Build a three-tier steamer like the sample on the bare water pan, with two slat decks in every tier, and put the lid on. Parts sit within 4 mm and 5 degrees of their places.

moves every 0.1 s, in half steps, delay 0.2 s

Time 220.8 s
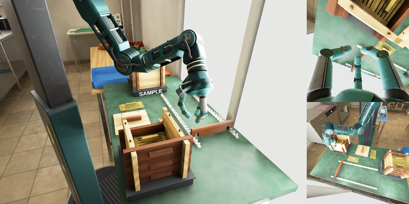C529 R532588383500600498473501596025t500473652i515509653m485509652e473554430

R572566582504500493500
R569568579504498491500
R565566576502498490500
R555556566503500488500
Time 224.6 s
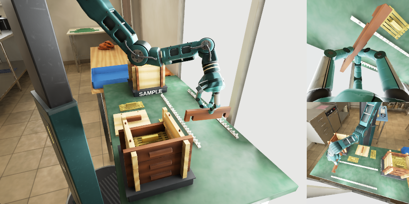C529 R554601414500600500472500596008t500479652i507504648m493504648e484549442

R406418466
R394436463501500496500
R385452458505500487500
R379468457504500484500
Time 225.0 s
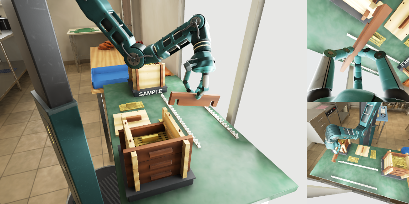C529 R535578407490599496473501596008t500479652i507504648m493504648e480552440

R377482456504500484500
R383500458505500487500
R392516462505500489500
R413530470505500489500
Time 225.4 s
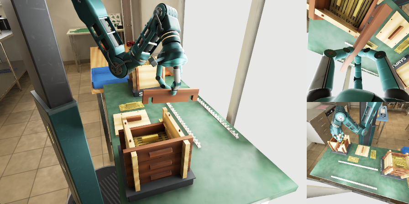C529 R510570398502600499473502596008t500479652i507504648m493504648e464561436

R436538477504500491500
R466526489503500495500
hold
R500500500
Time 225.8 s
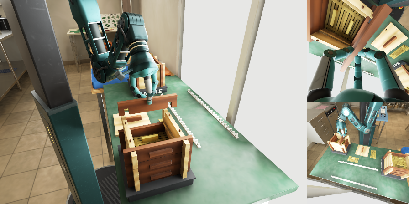C529 R491576391511599503472500596008t500479652i507504648m493504648e446566437

hold
hold
R500500500
hold
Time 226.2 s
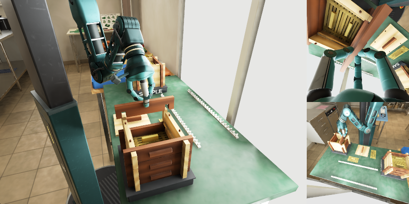C529 R490577391511599504472500596008t500479652i507504648m493504648e445566438

hold
R502506500498500501500
R502512500
R500520500498500501500
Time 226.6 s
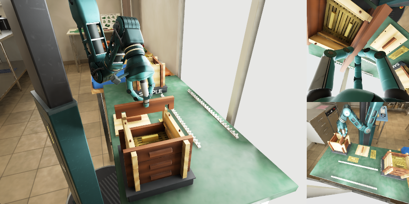C529 R489577391511599503472500596008t500479652i507504648m493504648e445566438

R498526500
R498526500
R500522500
R500518500
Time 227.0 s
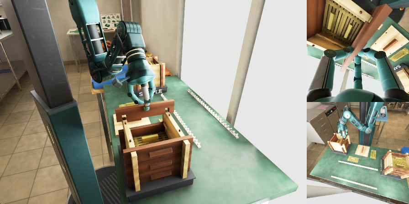C529 R490581391510599502472501596008t500479652i507504648m493504648e443567441

R500518500
R500522500
R500526500
R500526500
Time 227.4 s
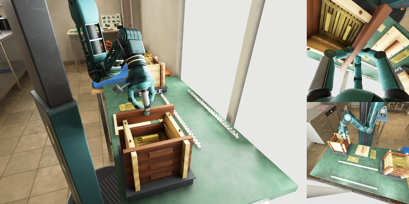C529 R490586391510599502472501596008t500479652i507504648m493504648e440568443

R500520500
R500510500
hold
hold
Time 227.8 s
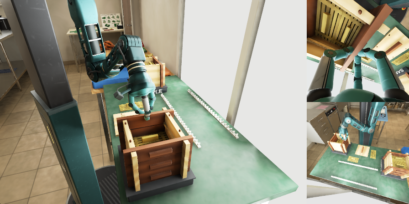C529 R490590391510599502472501596007t500479652i507504648m493504648e438568445

Rt500491499i507504499m493504499
Rt500486499
Ri507504499m493504499
Ri509505501m491505501
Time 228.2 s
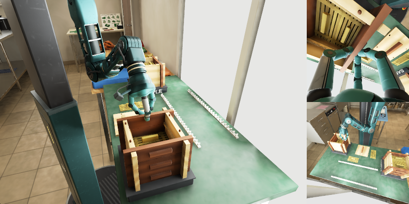C529 R490591391510599502472501596008t500478652i507504648m493504647e438568445

Rt500502501i506503503m494503503
Rt500506501i502501504m498501504
Rt500506501i498499503m503499503
Ri498499503m503499503
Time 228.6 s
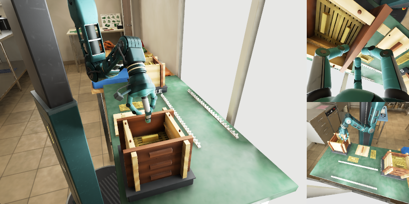C529 R490591391510599502472501596032t500468652i517510648m483510648e438568445

Rm501499502
Rt500501500
Ri500500502
Ri500500502
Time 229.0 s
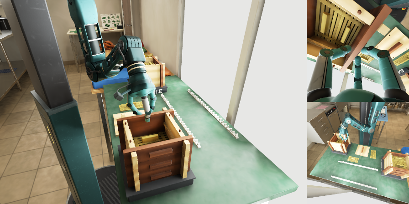C529 R490591391510599502472501596025t500472652i515509652m484509652e438568445

R500498500i500500502
R500484500i501501502
R501464502500506498500i502501501
R501444521502530492500i501500499
R502442542502558484500
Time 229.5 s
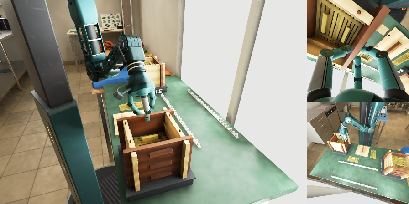C529 R489589391510599502472501596025t500473652i515509654m484509652e438568445

R504474559506578477500
R504516567514586470500i500500499
R504560567519586468500
R505592563522584469500
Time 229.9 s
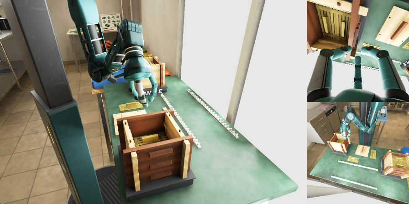C529 R490580396519598498502501600026t500473652i516509653m484509652e440568445

R506604564527580468500
R508604564532578465500
R512596575538580466500
R515586588543580470500
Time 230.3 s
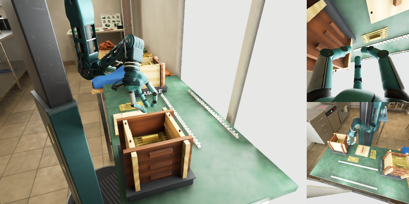C529 R492597413542591493564477573025t500473652i516509652m484509652e425568454

R513570602547580479500
R508556614551580486500
R491544617551582501500
R470536616550580513500
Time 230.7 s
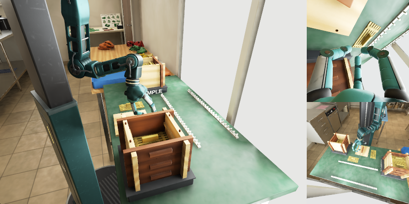C529 R495616431555583488584447515025t500473652i516509652m484509652e414567455

R453518612547580526500
R436500605542578538500
R426488595534576544500
R421484583528576551500
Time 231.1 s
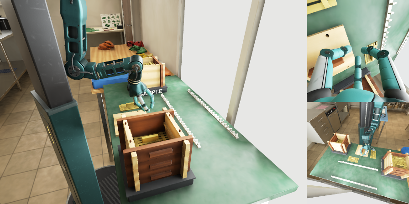C529 R488624456539591487575460447025t500473652i516509652m484509652e413567450

R428492570519566548500
R444506556510554540500
R466508535506534524500
R490502514
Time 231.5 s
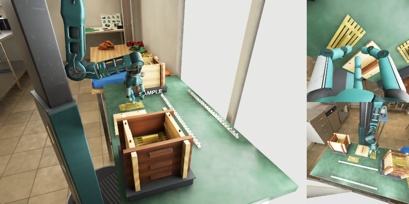C529 R470622474500600493542494409025t500473652i516509652m484509652e413567447

R501500504502502500500
R502500500
hold
hold
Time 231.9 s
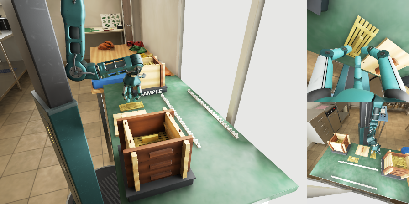C529 R465624478488599496528500404025t500473652i516509652m484509652e413567447

R502514500
R502528500
R502530500
R500526500
R500520500
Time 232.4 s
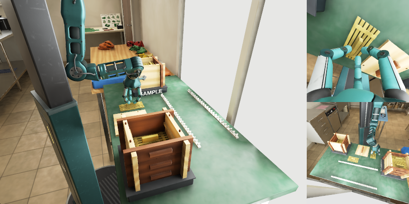C529 R466627478488599496528500404025t500473652i516509652m484509652e414567447

R500514500
hold
R500502500
hold
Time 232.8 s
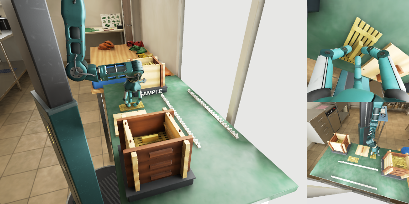C529 R466631478488599496528500404025t500473652i516509652m484509652e414567447

hold
Rt500511502i486492494m515492493
Rt500521493i484491491m516491491
Rt500528484i485491491m515491491
Rt500529482i485492489m515492489
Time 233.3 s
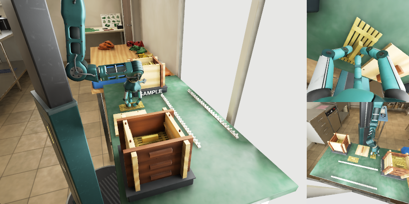C529 R466631478489599496528500404013t500478653i510506650m491505650e414567447

Rt500528482
Rt500527481i486492489
hold
hold
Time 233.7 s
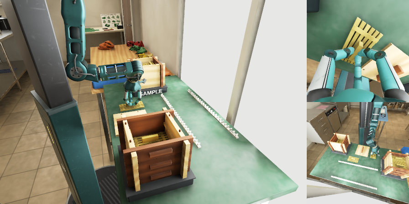C529 R466631478489599496528500404006t500481651i507504648m493504648e414567447

Rt500527482i486492490
hold
hold
R500478500
R505458497500496498500
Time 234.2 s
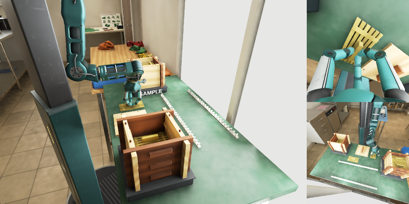C529 R466631478489599496528500404006t500481650i507504647m494504647e414567447

R525450490499478481500
R551452480497456464500
R569458466489440454500
R582468455480434448500
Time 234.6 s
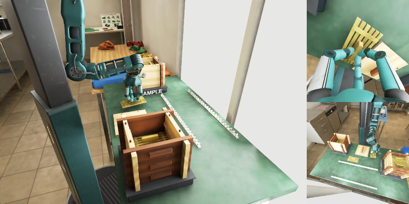C529 R470623477499600495539496408006t500481650i507504647m494504647e414567447

R587478444472430447500
R585482433467428450500
R578480421459426459500
R568474410451426465500
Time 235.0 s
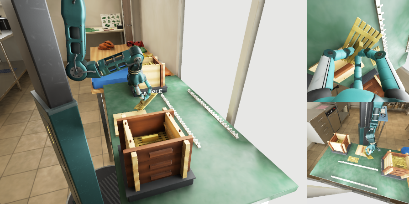C529 R486617468535593491568468434006t500481650i507504647m494504647e414567448

R558458403447428474500
R542440399440430485500
R529424402436432494500
R518414405433434504500
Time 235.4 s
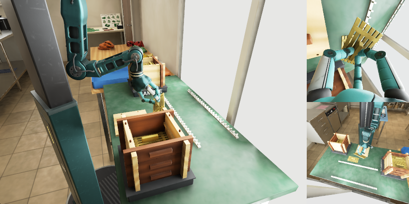C529 R503608447565576492576435501006t500481650i507504647m494504647e414567451

R507408407434434516500
R501410407440436526500
R497420408450442535500
R490432409461446542500
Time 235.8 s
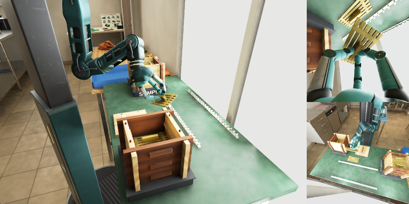C529 R506590426565576491561455565006t500481650i507504647m494504647e420568453

R485448403471444548500
R480464394480438553500
R473480388490434549500
R467494388494432538500
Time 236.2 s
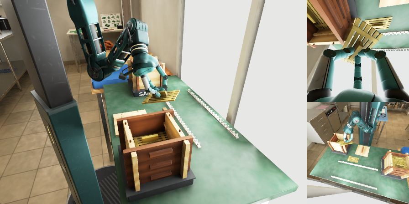C529 R502577406541591494533491594006t500481650i507504647m494504647e438568448

R465510402497434522500
R464524421499442506500
R474526448499460496500
R489514479499482496500
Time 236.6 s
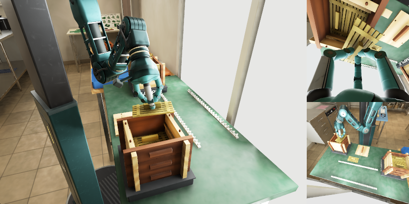C529 R495577384518598506485497599006t500481650i507504647m494504647e449565435

R499504498
hold
hold
R500500500498500500500
